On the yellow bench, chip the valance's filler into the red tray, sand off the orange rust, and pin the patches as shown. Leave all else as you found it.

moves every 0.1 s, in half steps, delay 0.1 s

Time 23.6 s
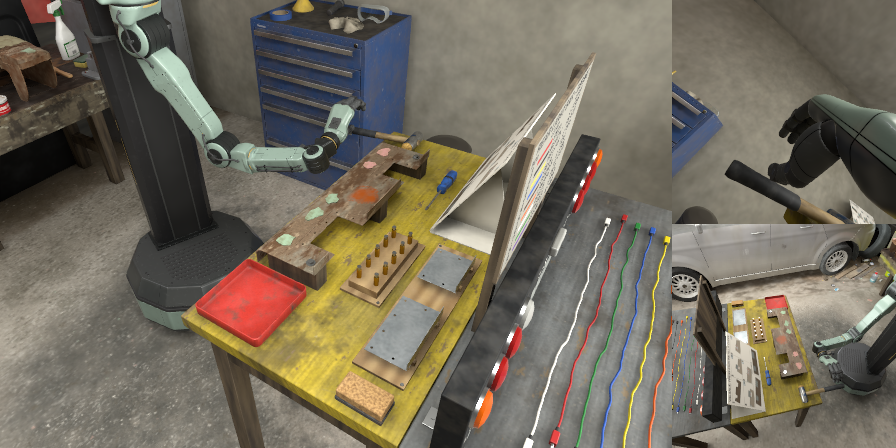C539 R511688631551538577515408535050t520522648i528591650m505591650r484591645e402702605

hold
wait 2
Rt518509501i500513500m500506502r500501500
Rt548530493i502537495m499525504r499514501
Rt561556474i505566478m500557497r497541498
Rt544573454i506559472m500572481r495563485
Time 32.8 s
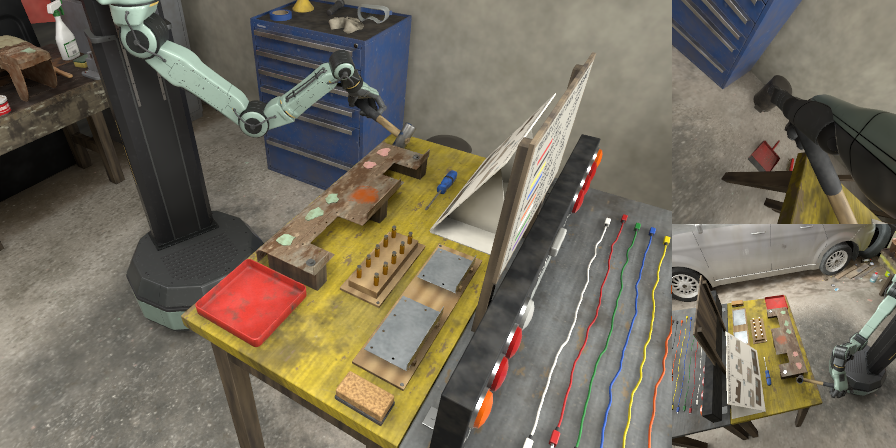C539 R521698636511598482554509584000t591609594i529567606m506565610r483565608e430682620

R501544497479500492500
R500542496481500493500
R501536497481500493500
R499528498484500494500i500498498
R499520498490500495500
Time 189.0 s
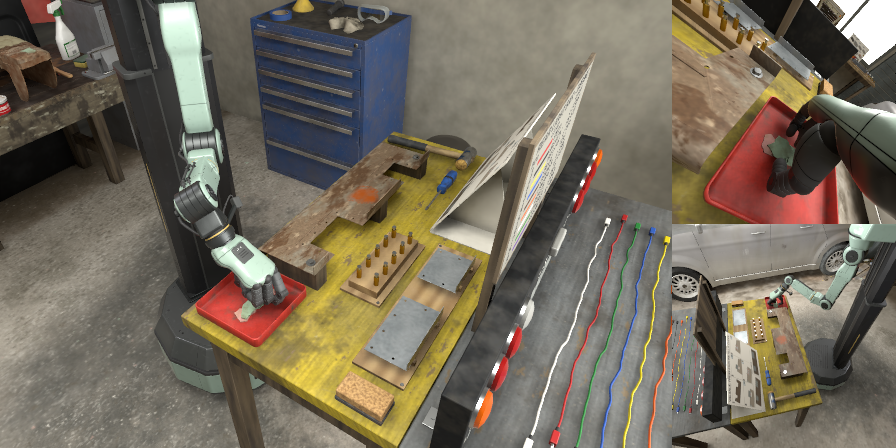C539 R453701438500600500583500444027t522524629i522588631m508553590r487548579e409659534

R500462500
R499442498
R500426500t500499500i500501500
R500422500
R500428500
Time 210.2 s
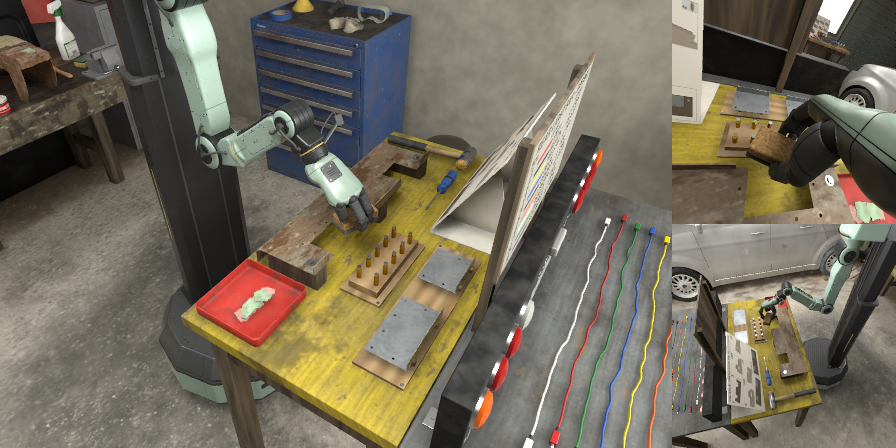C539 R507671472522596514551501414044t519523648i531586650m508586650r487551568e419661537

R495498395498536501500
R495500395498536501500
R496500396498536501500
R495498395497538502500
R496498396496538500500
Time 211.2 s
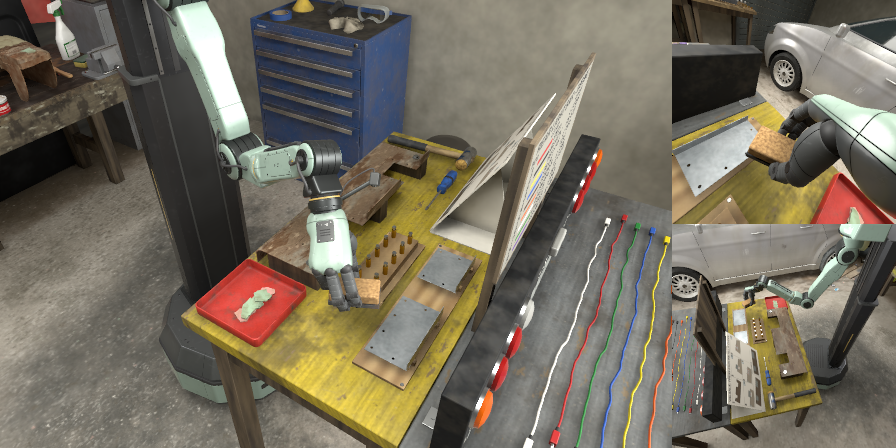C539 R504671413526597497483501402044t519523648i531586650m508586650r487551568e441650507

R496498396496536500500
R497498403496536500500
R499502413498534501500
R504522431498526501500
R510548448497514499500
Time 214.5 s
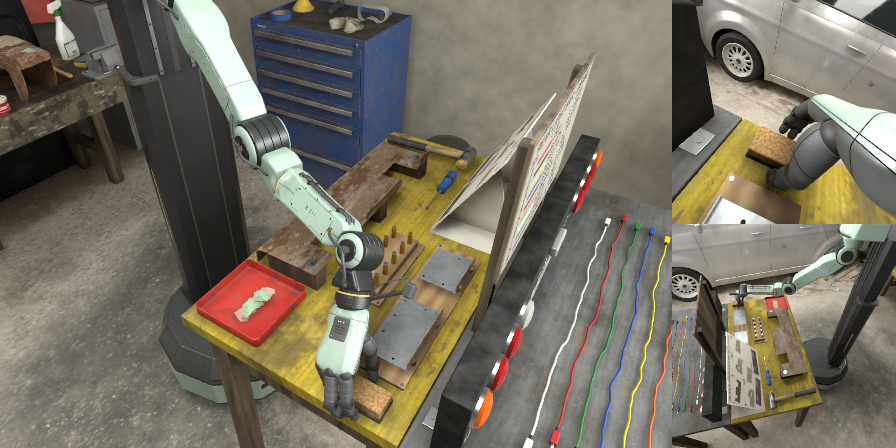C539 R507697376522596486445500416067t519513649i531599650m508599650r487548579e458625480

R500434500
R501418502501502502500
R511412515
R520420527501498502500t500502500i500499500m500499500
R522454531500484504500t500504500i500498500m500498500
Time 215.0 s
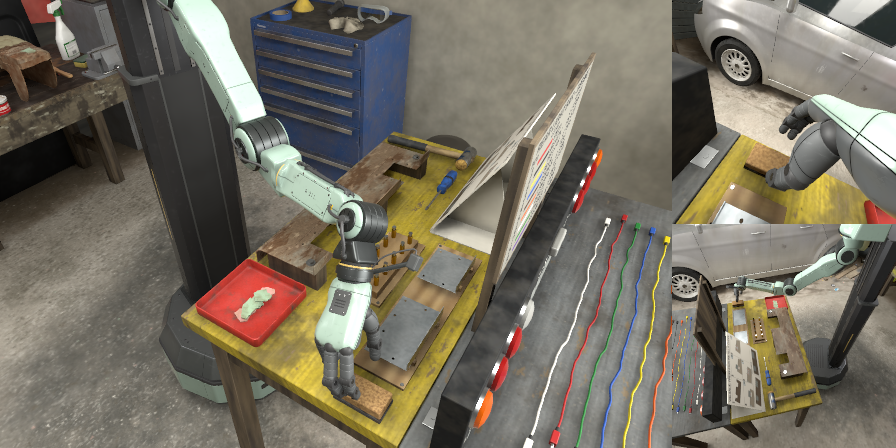C539 R508679377522596485445500417067t519513649i531599650m508599650r487548579e457628482

R522486531499470505500t500501500
R529504543499466505500t500502500
R539504556500464507500t500508499i500496500m500496499r500500498
R545504562500464507500t500503500i500497500m500497500r500500501
R545504562500464504500t500504500i500497500m500497500r499500500
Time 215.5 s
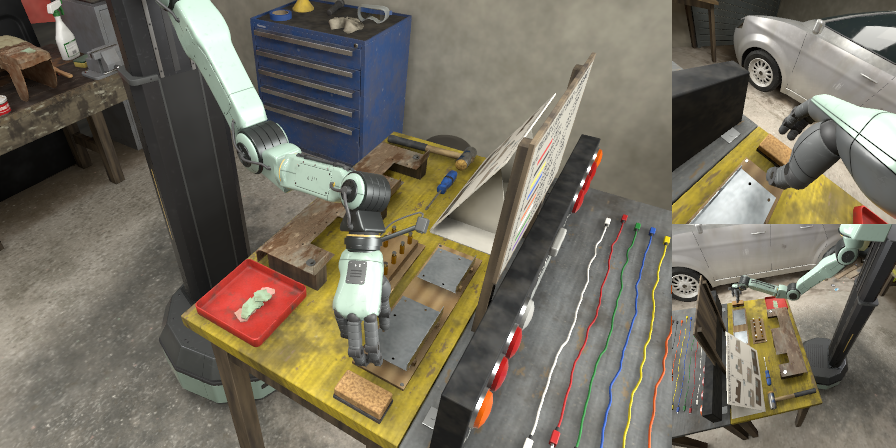C539 R516673389520598490468497405060t519517649i531597650m508597650r487548579e456634490

R543504563500464504500t501511499i500493499m500493499r500500498
R543504563499464505500t500502500i500497500m500498500r500500501
R543504563500466507500i500499500m500499500r500500501
R545504562500466507500t500502500i500498500m500497500r500501500
R545504562500464504500t500500501m500497500r500500501
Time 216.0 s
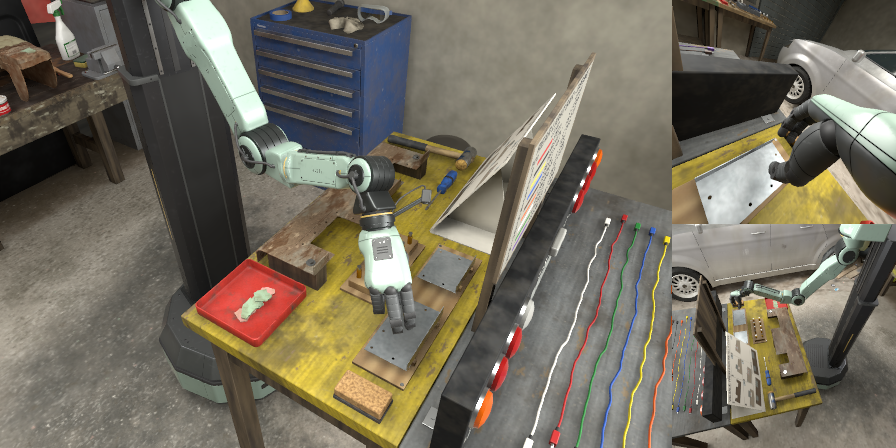C539 R528674407516599495502494400049t520523648i531591650m508592650r486548579e455641499

R543504563500464504500t500504500m500498500r500500499
R542504561500464507500t500499500i500500501r500499501
R545504562500464507500t500502500i500497501m500497501
R546504564500466504500t500503500i500499500m500499500
R545504562500466504500t500511498i500495499m500495499r500501497
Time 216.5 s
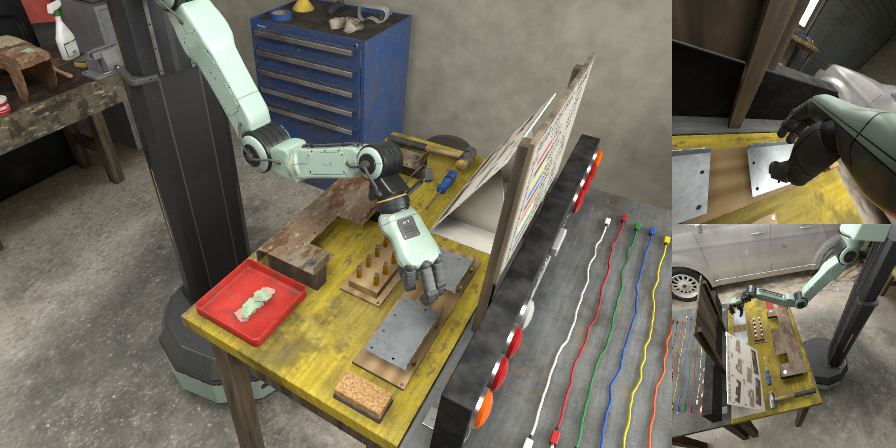C539 R541675424510599498537495407044t520525649i531589650m508588650r486548580e456643506

R543504563500464504500t500501500i500497500m500498500r500501500
R543504563500464507500t500502500i500496500m500496500r500500501
R545504562500464507500t500497501i500501500m500501500
R545502562500466504500t500506499i500497499m500497499r500500499
R541502559500466504500t500499500i500499500m500499500r501500500
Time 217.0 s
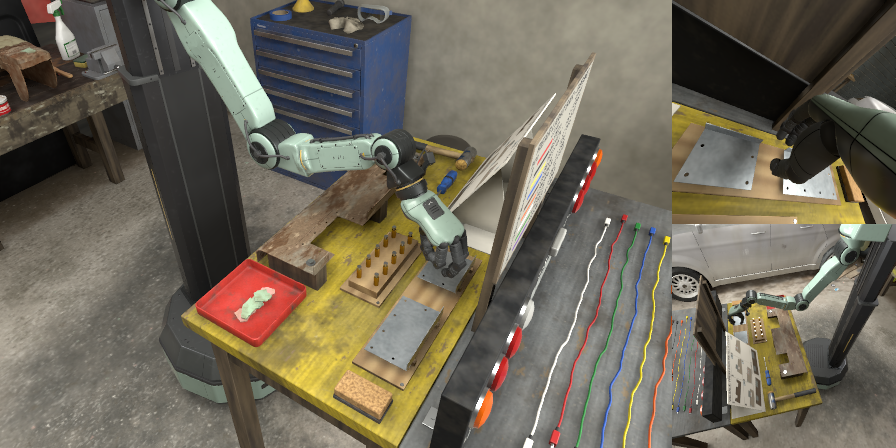C539 R553676442504600500566497425034t520530648i531583650m508584650r486548580e459643510

R538504550499466505500t500502500i500496500m500496500r501500500
R541510532500476504500m500497501r500500501
R545516514501486502500t500502500i500499500m500499500r499500500
R538518499t501511498i499496499m500496499r499500497
R528514489t500501500i500499500m500499500r499500500
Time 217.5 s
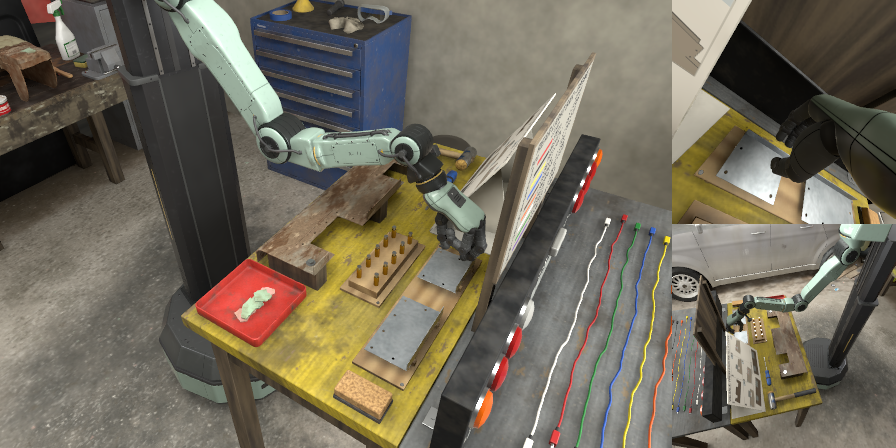C539 R565679453499600500583500444028t520533648i531580650m508580650r487548580e466640510

R515508489t500503500i500498500m500497500r501500500
Rt499495501i501502501m500500501r501500502
Rt500499500i500501500m500499500
Rt499497500i500500501m500501500
Ri500499500
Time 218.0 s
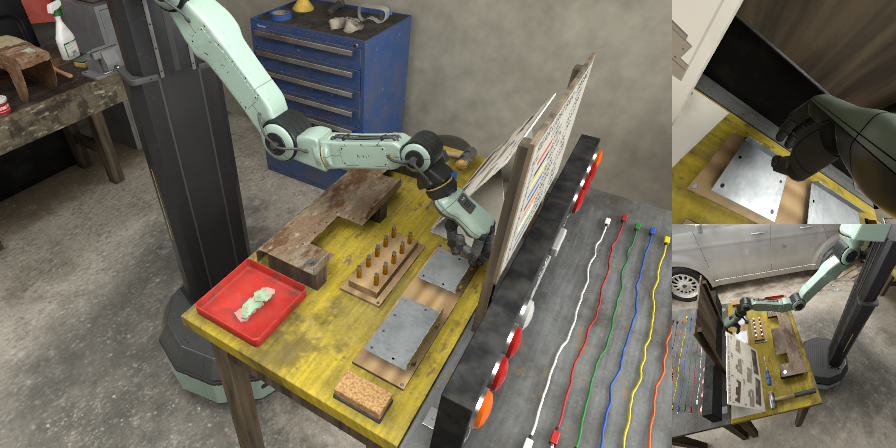C539 R569681452500600500583500445024t520535648i531580650m508578650r487548580e468637509

Rt500498501
hold
hold
R503510498t500501500
R508524493t500505499i500498500m500498500r500500499
R509530492t500502500i500499500m500499500r499500500
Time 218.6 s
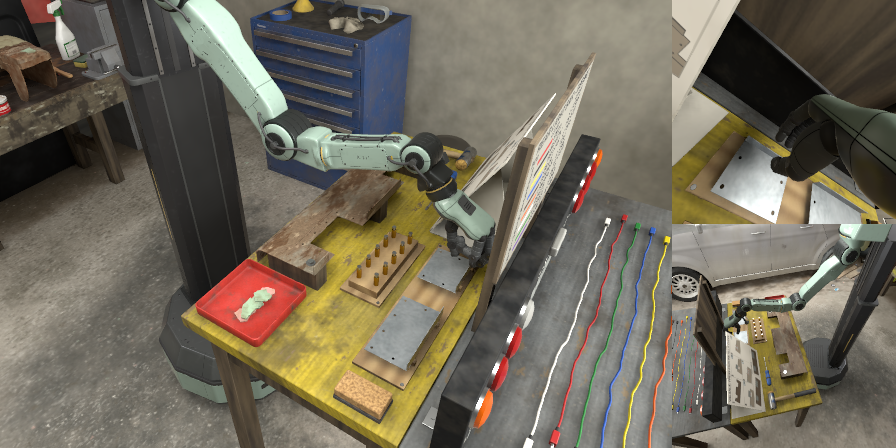C539 R569683451500600500583500445026t520533649i531578650m508579650r487548580e468637509

R509532495t500501500i500501500m500500501
R505530497t500505499i500498499m500498499r500500499
R502528499t500501500i500499500m500499500r501500500
R500524500t500501499i500500501
R498520501t500505499i500498500m500497499r500500498
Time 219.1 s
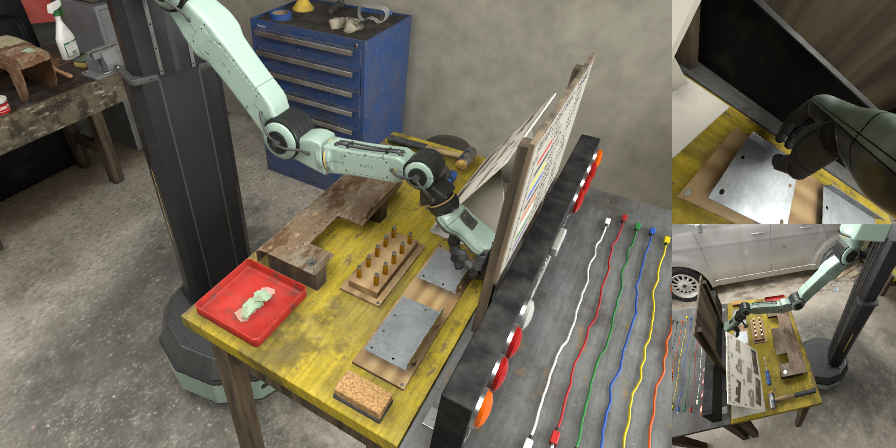C539 R571691450500600500583500445019t520538648i531577649m508577649r487548579e470636508

R498512501t500499500i500499500m500499500r499500500
Rt500500501i500498499
Rt500504499i499496499m500497499r500500499
Rt500500501i500498500m500498500r500500501
Rt500503501i500498501m500496501
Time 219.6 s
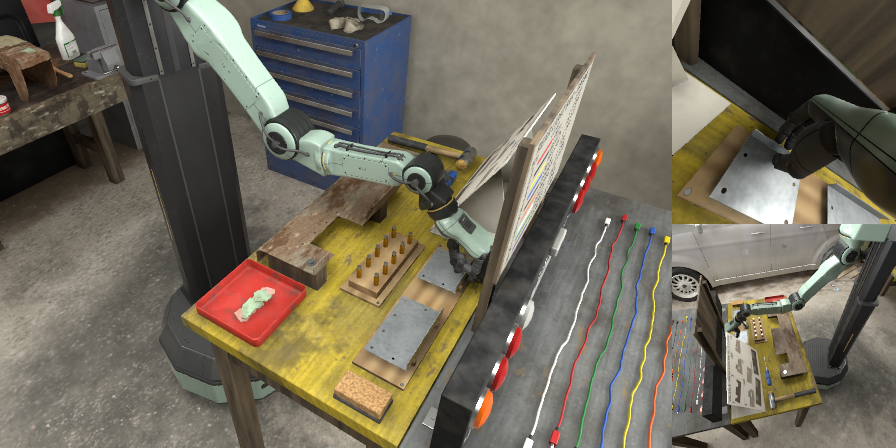C539 R571693450500600500583500445014t520541648i530573649m508574649r486548578e469636508

Rt500501501i501498501
Rt500504500i500496500m500496500
Rt500505500i500494500m500494500
Rt500505500i500495500
Rt500505500i500495500m500495500
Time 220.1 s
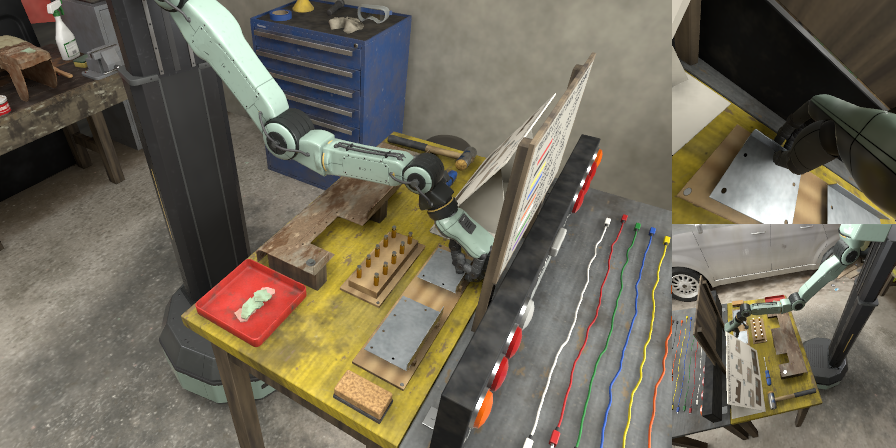C539 R571693450500600500583500445004t520544649i531569650m508568650r486548580e469636508

Rt500505500i500494500m500499500
Rt500503499i499498499m500498499
Rt501512495i498495497m499494496r500500497
Rt502521491i497491495m499489494r500500496
Rt503524489i498488495m499488494
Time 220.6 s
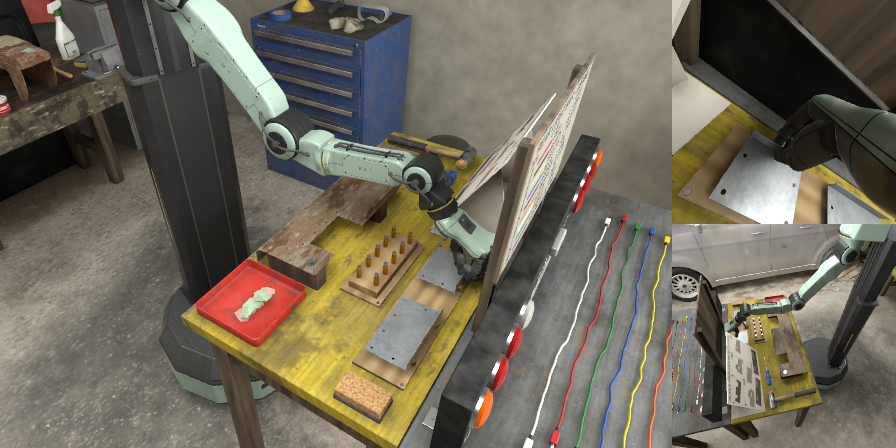C539 R571693450500600500583500445000t520549648i530565650m508565649r486548578e469636508

Rr500500496
hold
Rr500500497
Rr500501497
hold
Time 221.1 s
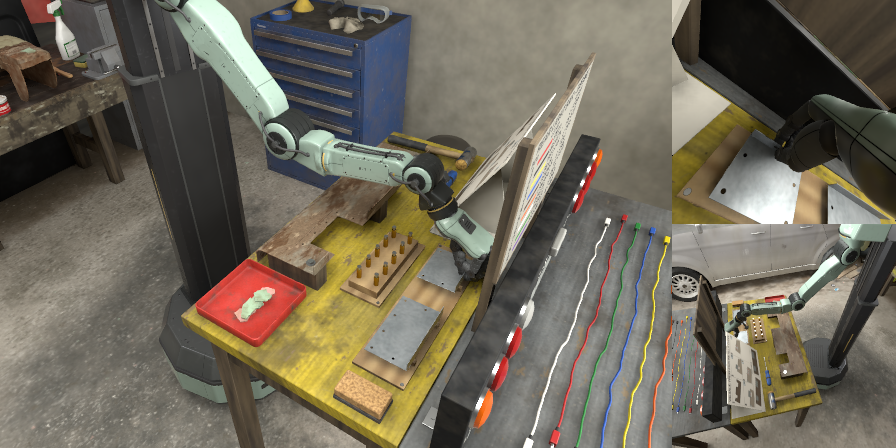C539 R571693450500600500583500445000t520549648i531564649m508564649r486548573e469636508

Rr500501497
R500496500
Rr500501497
hold
hold
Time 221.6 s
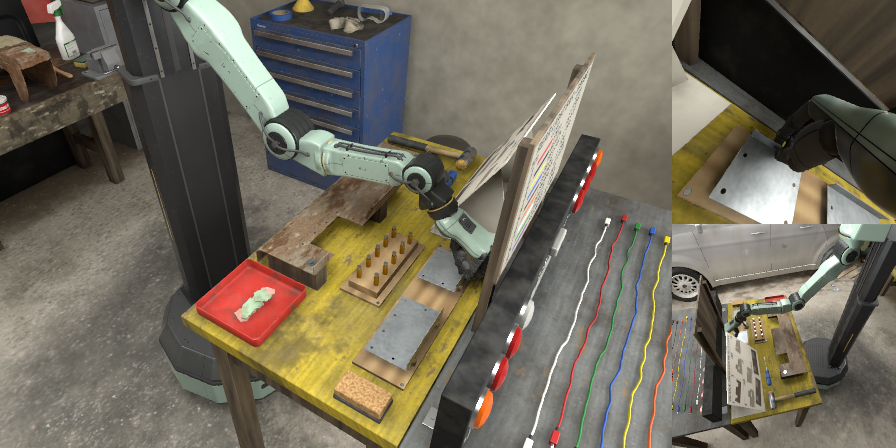C539 R571693450500600500583500445000t520549648i531564649m508564649r486550569e469636508

R500484500r500501499
R498466501
R491448505505500504500
R483434510508500509500
R477418516508500514500
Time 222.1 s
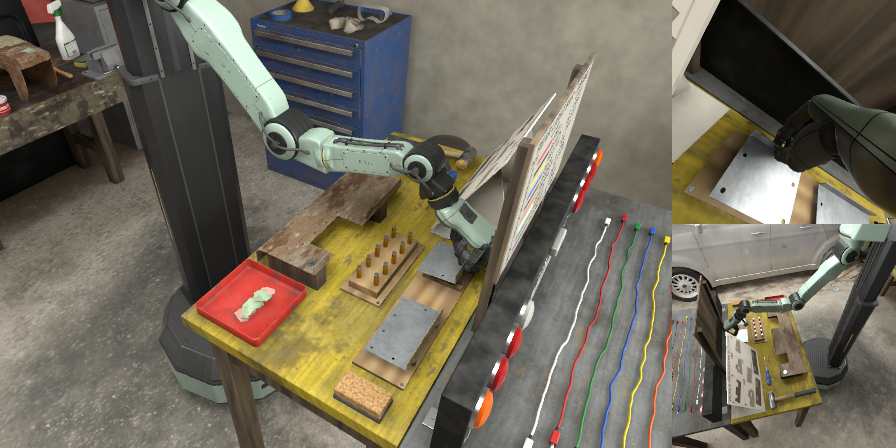C539 R569685451498600502583502445000t520549648i531564649m508564649r486551567e469636508

R467412523509500516500
R450430538507500512500
R431456553505500509500
R420480562
R419492567
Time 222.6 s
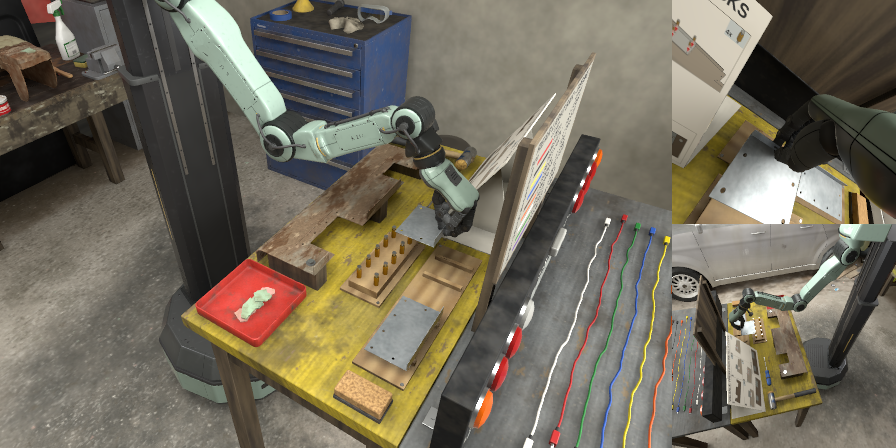C539 R555667462490599506582512445000t520549648i531564649m508564649r486551567e467639510

R426500575
R436502581
R451502591
R467502600
R488500604
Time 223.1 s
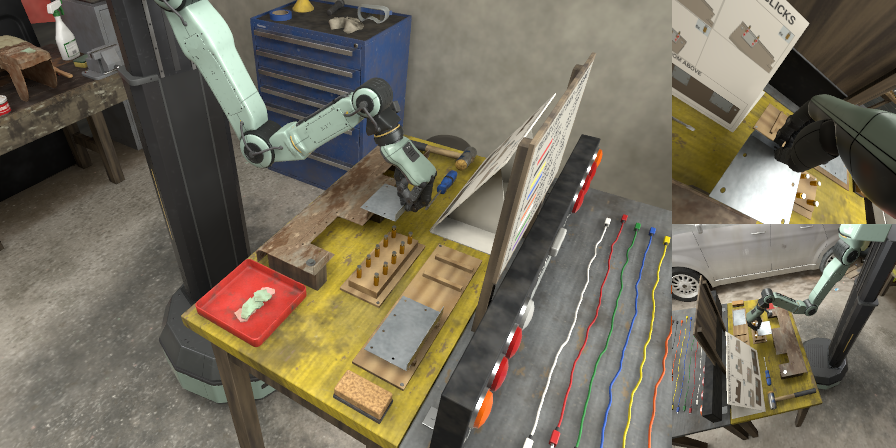C539 R538667484490599506582512445000t520549648i531564649m508564649r486551567e452651523

R505500605
R516502604
R522500603504498502500
R523500604
R522500603
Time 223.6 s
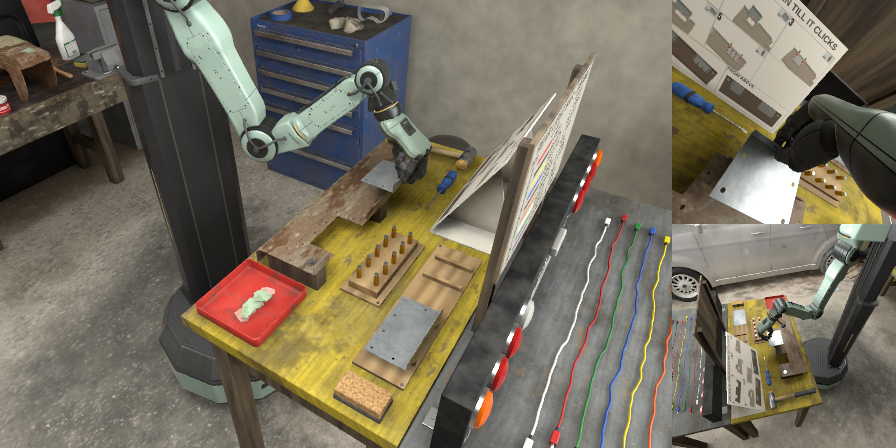C539 R541667513489599507583513445000t520549648i531564649m508564649r486551567e449654535

R522498603
R523500600
R520508590
R517516573
R510524541
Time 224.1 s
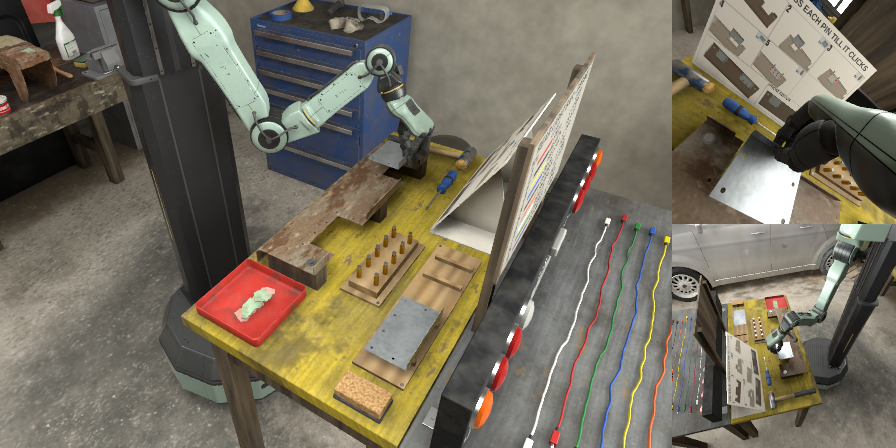C539 R547668540488599507583514445000t520549648i531564649m508564649r486551567e453653544

R503526512
R497518499
hold
hold
hold
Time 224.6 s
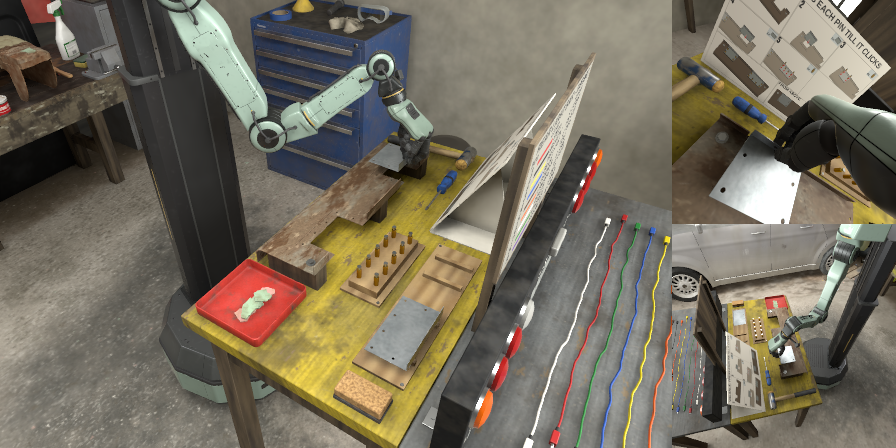C539 R548673543488599508583514445000t520549648i531564649m508564649r486551567e451653546

hold
hold
hold
R500508500498500497500
R498518501495500496500
R498524501
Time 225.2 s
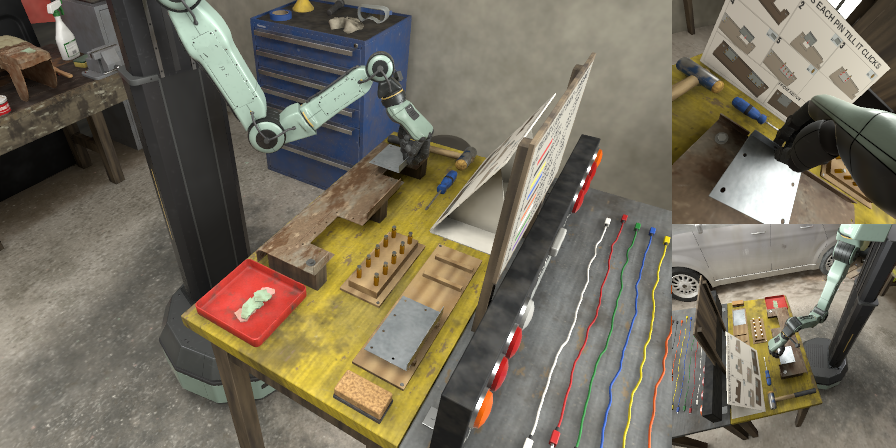C539 R548675543490599507583512445000t520549648i531564649m508564649r486551567e451654546

R500528500
R500528500
R500522500
R500510500
hold
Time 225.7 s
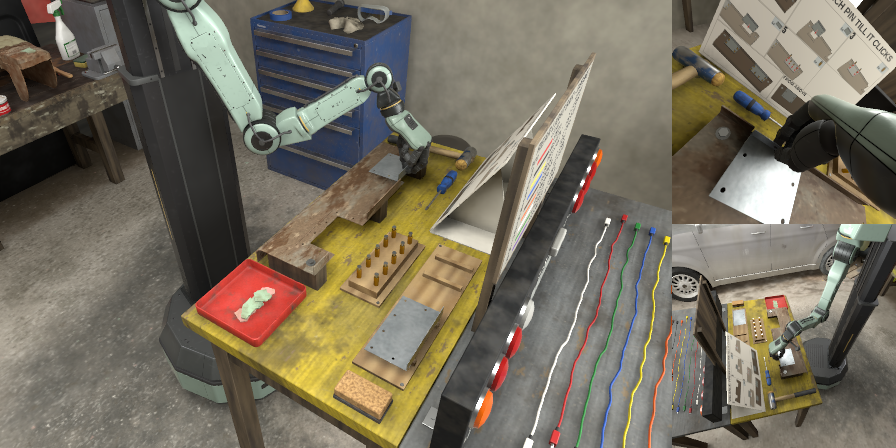C539 R548681543490599506583511445000t520549648i531564649m508564649r486551567e447655546

hold
Rt502523490i497488495m499490495
hold
hold
hold
R502502499500498500500
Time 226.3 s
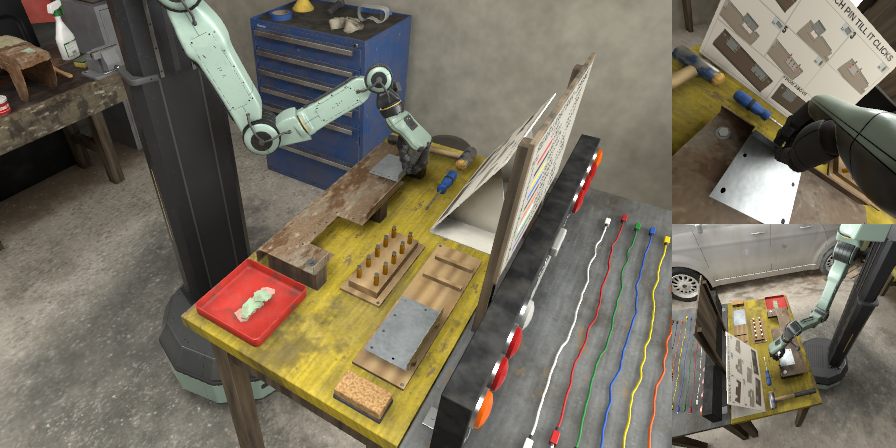C539 R548681543491599506583511445000t520549648i531564649m508564649r486551567e447655546

R505504497
R509504492
R513500490
R509500495
R502502499
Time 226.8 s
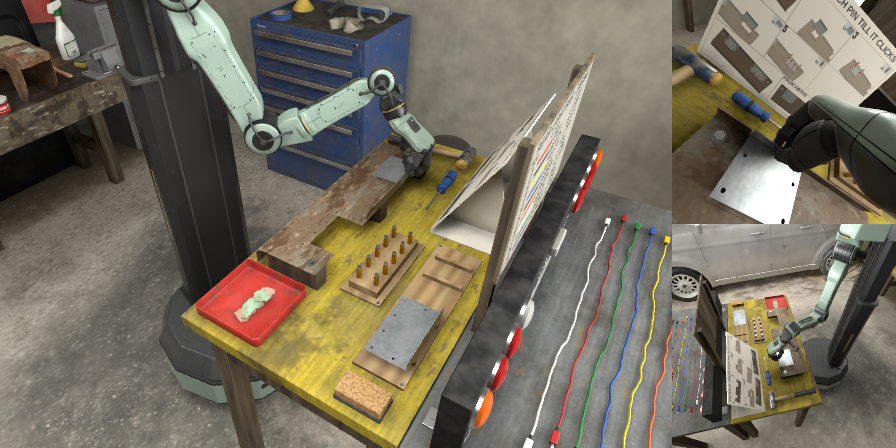C539 R550682542490599506583511446000t520549648i531564649m508564649r486551567e448654546

R500504500
R500506500
R498504501
R497500502
R497500502
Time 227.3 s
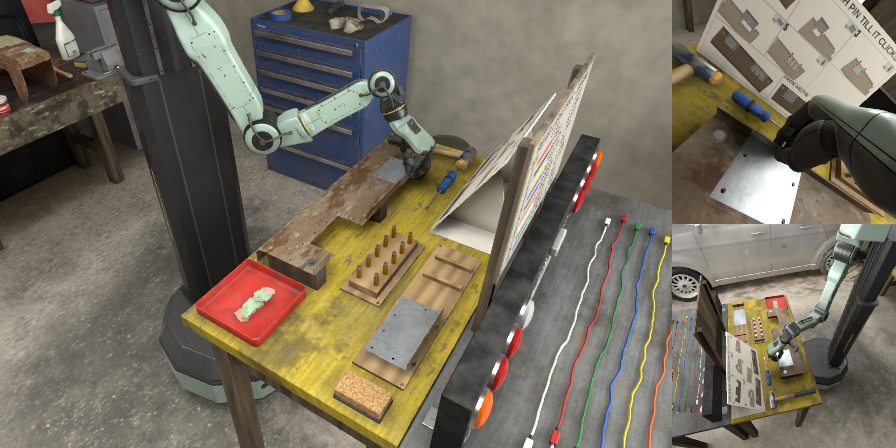C539 R550684542491599506583511446000t520549648i531564649m508564649r486551567e448655545

hold
hold
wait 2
R498500501502502499500
hold
R500500500500502500500
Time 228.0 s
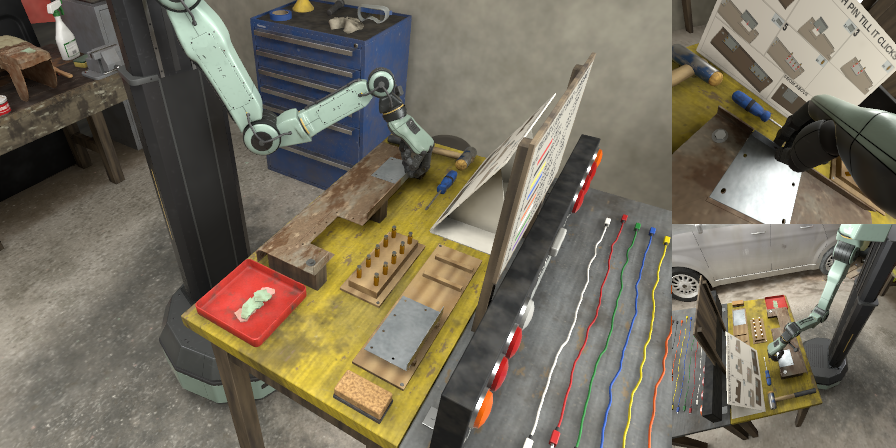C539 R550684542491599506583511445000t520549648i531564649m508564649r486551567e447655546

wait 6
R500502500t501512496i499494498m500495498
Rt500499500i500499500m500499500
Ri500501500m500501500
hold
Rt500500499i500501500m500501500
Ri500502500m500502500
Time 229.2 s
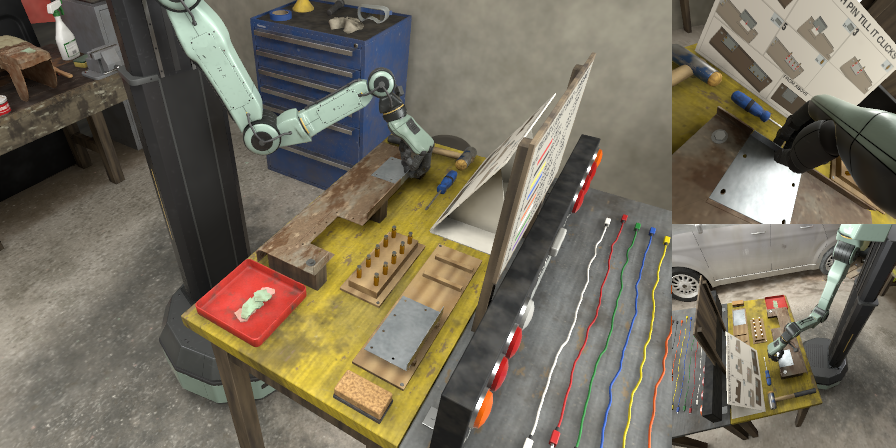C539 R550684542491599506583511445000t519547648i531565649m508565649r486551567e447655546

Rt500496500i500506500m500506500r500500501
Rt500493501i500507500m500507500r500498506
Rr500499506
Rr500499506
R500492500t500498500r500499506
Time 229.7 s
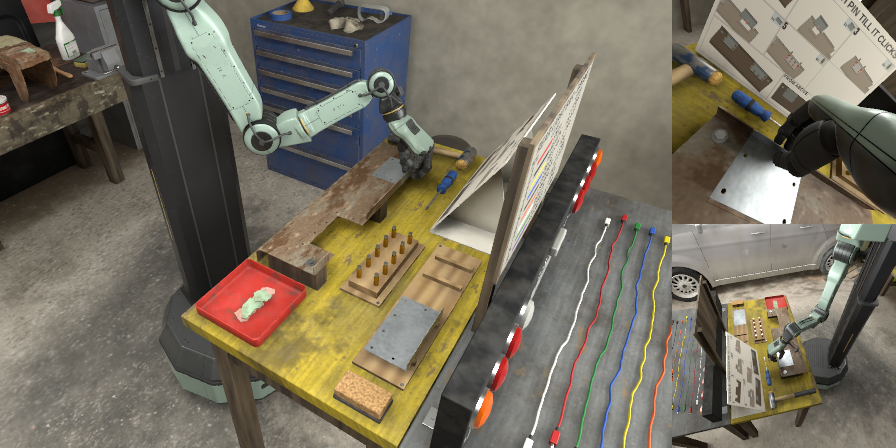C539 R550684542491599506583511445012t519541648i531572649m508573649r486550572e447655546

R500478500r500499506
R503464498t500499500i500501500m500501500r500499504
R509452495t500499500
R509454492r500500501
R508466493
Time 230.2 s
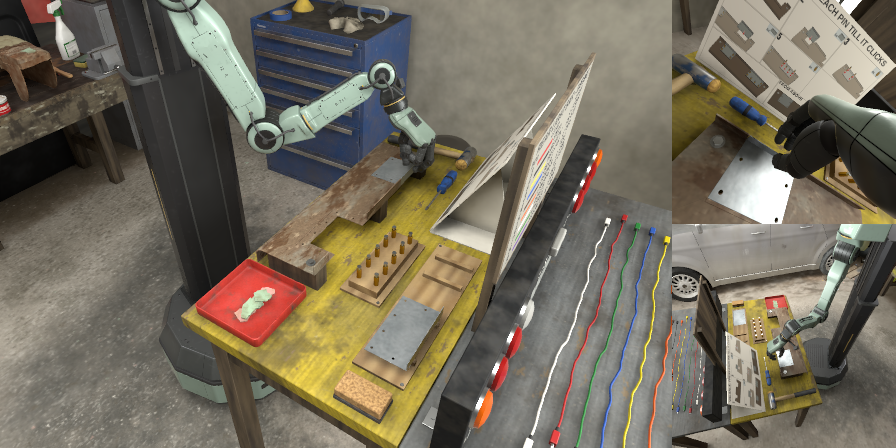C539 R551676542492599506583510445016t519539648i531574650m508574649r486549579e451653546

R505478497
hold
hold
hold
hold
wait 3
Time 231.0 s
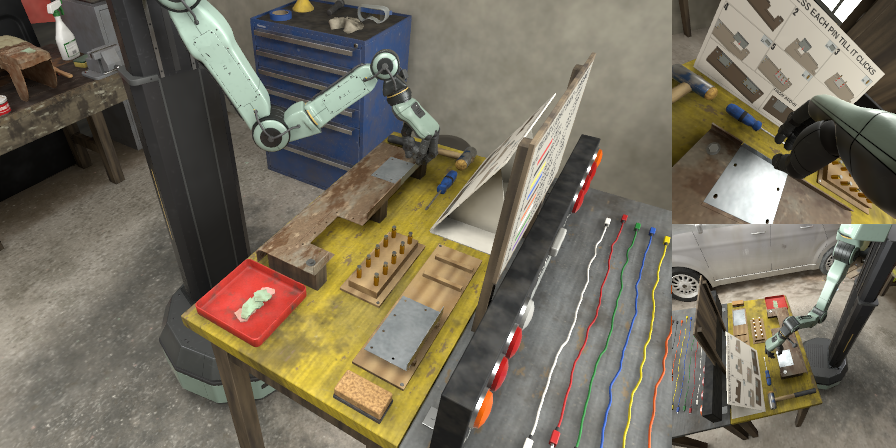C539 R552671541491599506583511445016t519538648i531574650m508574649r486549580e454652546

Rt500498500i500503501m500499500
Rt500488503i499515504m499493495
Rt499470503i495532503m498479472
Rt500461501i491541499m499478451
Rt501463497i493533496m500489453
Rt501476496i493520495m501498474
Rm501500491
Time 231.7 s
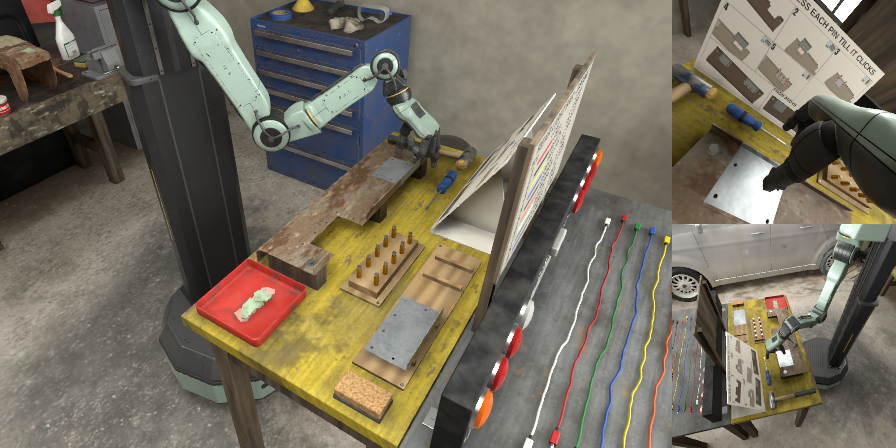C539 R552671541491599506583511445065t519499651i523617651m507551602r486549580e454652546

Rm501501495
hold
Rt500504501i500496501m500501497
Rt500508501i500493502
Rt500510501i500490501
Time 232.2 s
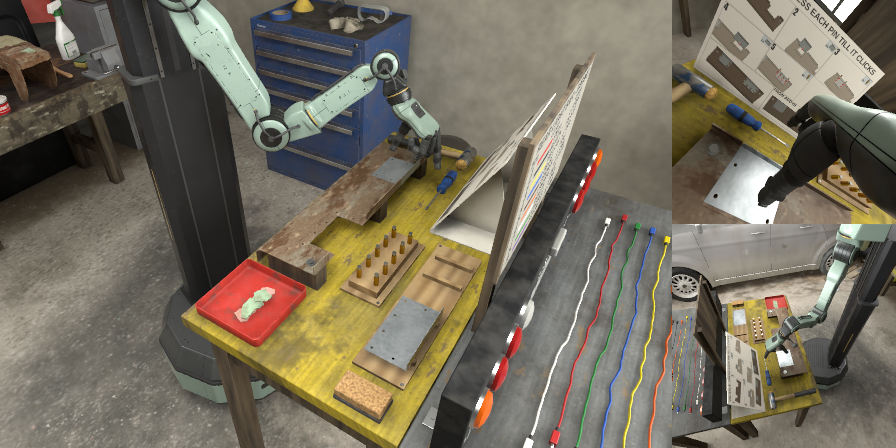C539 R552671541491599506583511445081t520488648i520624649m508553590r486549580e454652546

Rt500511500i500490500
Rt500510500i500490500
Rt500511500i500491500
Rt500505500
Rt500504500i500495500
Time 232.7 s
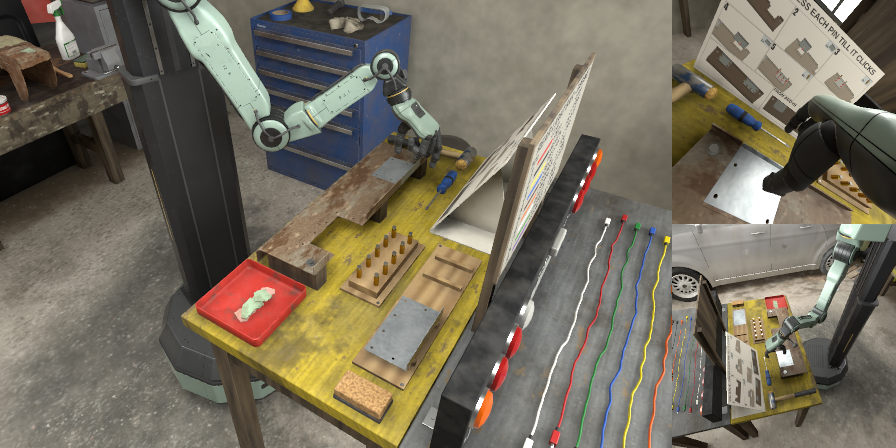C539 R552671541491599506583511445056t520505649i520608650m508552590r486549580e454652546

Rt500503500i500495500
Rt500504500
Rt499500500i500499500
Rt500506500i500494500m500500498r500500499
Rt499500500i500499500m501500500r500499500
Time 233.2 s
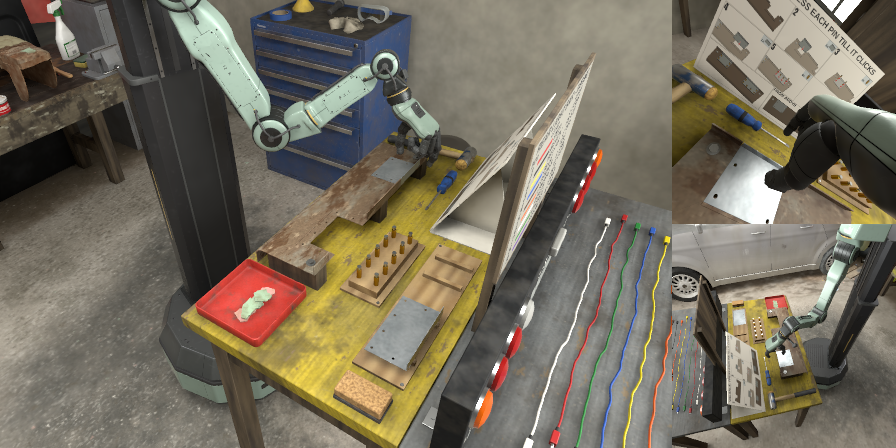C539 R552671541491599506583511445047t520510649i520601650m508552590r486549580e454652546

Rt500503500i500497500m501500500
Rt500499500i500502500m500500501r500500501
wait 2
R495498484t500501500i500498500
R489498465499500498500t500506500i500493500m500500499r500500498
R480500445498500497500t500503500i500497500m500500501r500500499
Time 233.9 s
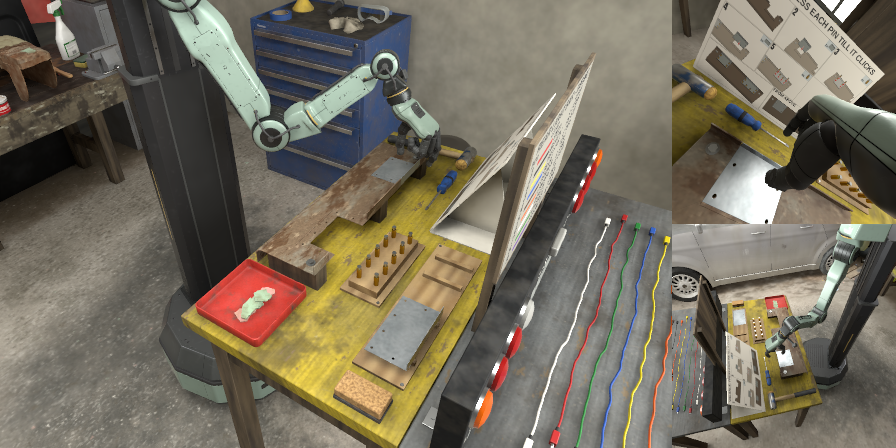C539 R551671540491599506583511445044t520512649i520599650m508552589r486548580e454652545

R473502428498500497500t500505500i500496500m500500501
R470500416498500497500t500504500i500495500r500500501
R469500410496500498500t500506500
R468500408495500496500t500508500i500495500m500500499
R468500408495500496500t500505500i500494500
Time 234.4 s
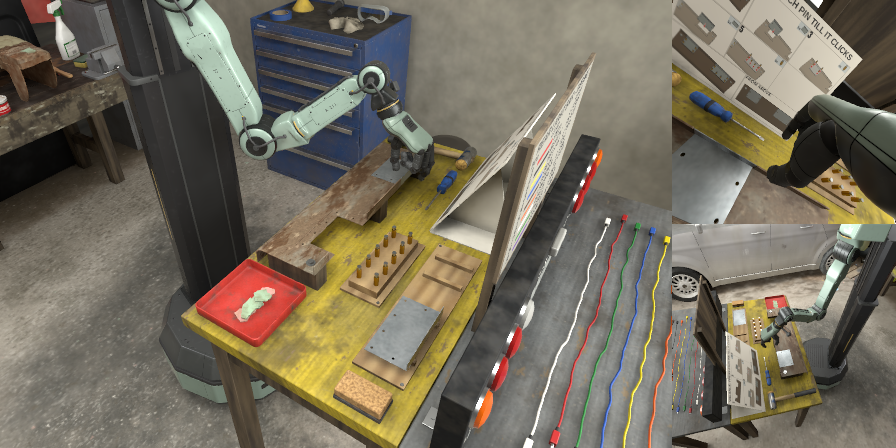C539 R544671519494600504583507445033t520519649i520591650m508552590r486548580e446655539

R468498408495500496500t500506500
R466500409498500497500t500507500i500494500
R469504410497500495500t500510500i500492500
R472510415495500496500t500511500i500494500
R478534441t500505500i501494500
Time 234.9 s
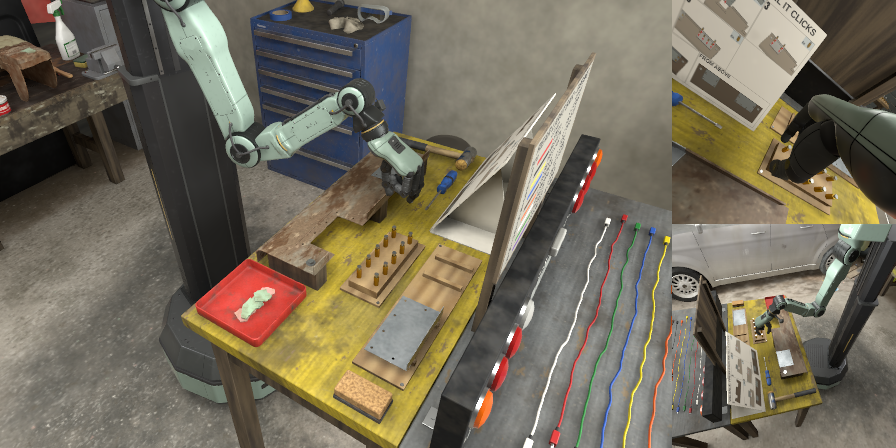C539 R535671493499600501584502445018t520530649i520583650m508552589r486548580e439657532

R488554470
R496552489t500506498i501491498m500500499r500500499
R499534498t500501500i500498500m500500501r501500500
R501518502t500503499i500497499m500500501
Rt501507498i501493498m500500498r500500497
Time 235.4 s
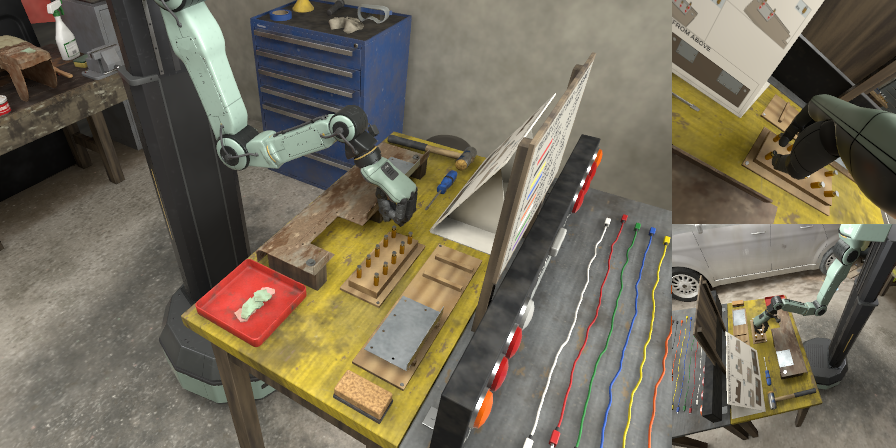C539 R532682484499600500584501445004t520539648i521573649m508552589r487548579e434658532

R500500500t500499500i500501500m500501500r499500500
hold
Rt499496502i499505502m500500502r500500502
Rt500499500i500501500
Rt501508498i501493498m500499498r500500498
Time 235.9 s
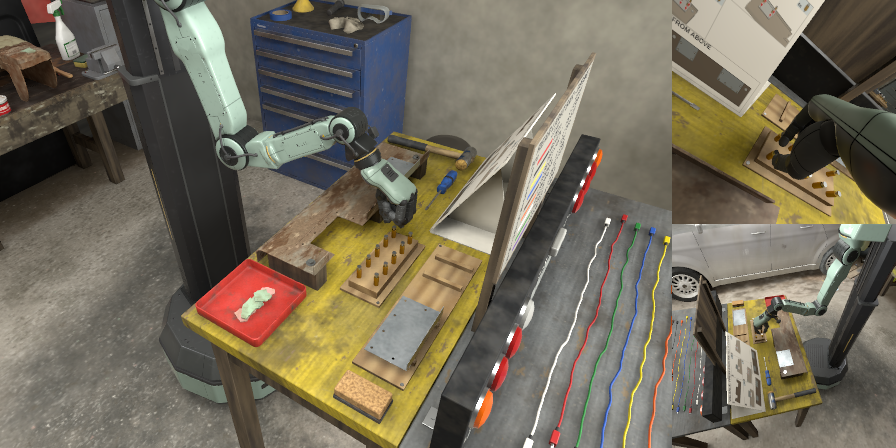C539 R532683484500600500583500445007t519538649i521575650m508553590r486548580e433658532

Rt500501500i500498500m500500499r500500501
Rt500505499i500496499m500500499r500500499
Rt501509498i501492498m500500497r500500497
Rt500498501i500502501m500500501r500500501
Rt500499501i500501501m500500501r500500501
